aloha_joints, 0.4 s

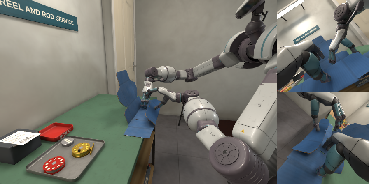R joints 76 46 -53 103 85 -66 -49, 696 -126 843, 16 2 -99, 3 100 2, 89, tips 19 2 152, 29 112 154, 6 111 154. L joints 64 35 -75 129 -41 -77 79, 640 -21 904, 77 -9 -63, -63 6 -78, 72, tips 24 -4 154, 30 -96 155, 6 -96 154. Torso joints 424. Base. Camera 517 856 1211, 23 -94 -27, -97 -23 -1
[1.119, 0.612, -1.300, 2.245, -0.711, -1.351, 1.375, 0.60, 0.024, -0.004, 0.154, 0.030, -0.096, 0.155, 0.006, -0.096, 0.154, 1.334, 0.804, -0.931, 1.795, 1.481, -1.152, -0.850, 0.75, 0.019, 0.002, 0.152, 0.029, 0.112, 0.154, 0.006, 0.111, 0.154, 0.424, 0.000, 0.000, 0.000]

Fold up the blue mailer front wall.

[1.167, 0.600, -1.222, 2.381, -0.374, -1.515, 1.208, 0.64, 0.022, -0.005, 0.153, 0.030, -0.096, 0.154, 0.006, -0.096, 0.154, 1.312, 0.796, -0.938, 1.763, 1.485, -1.135, -0.888, 0.62, 0.021, 0.006, 0.153, 0.030, 0.111, 0.155, 0.006, 0.112, 0.154, 0.424, 0.000, 0.000, 0.001]
